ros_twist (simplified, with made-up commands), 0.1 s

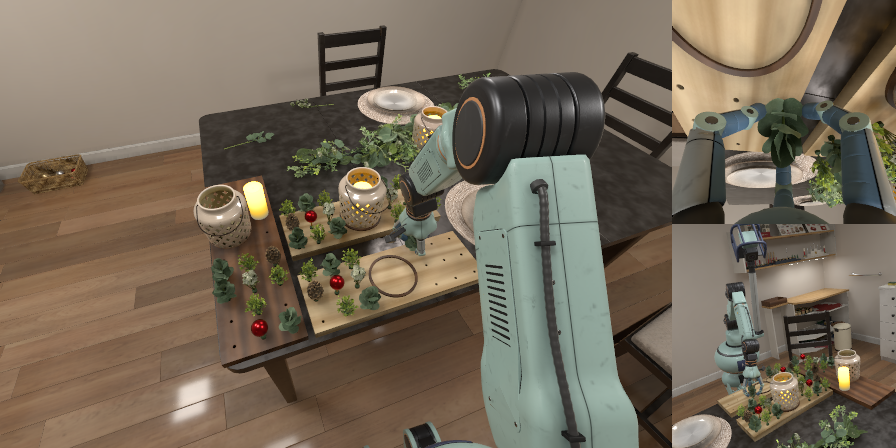R 491 -196 65, 11 -22 -97, 96 -24 16, 45, tips 0 -31 146, 27 16 146, -26 14 146. Base. Head -18 48. Camera 49 186 736, 64 -21 -74, -31 -95 0

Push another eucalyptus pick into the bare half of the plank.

twist: {linear: {x: 0.000, y: 0.000, z: 0.000}, angular: {x: 0.00, y: 0.00, z: 0.00}}
gripper: {position: 0.026}
thumb: {thumb_x: 0.000, thumb_y: 0.000, thumb_z: 0.000}
index: {index_x: 0.000, index_y: 0.000, index_z: 0.000}
middle: {middle_x: 0.000, middle_y: 0.000, middle_z: 0.000}
cmd_vel: {linear: {x: 0.000, y: 0.000}, angular: {z: 0.00}}
head: {pan: 0.00, tilt: 0.00}
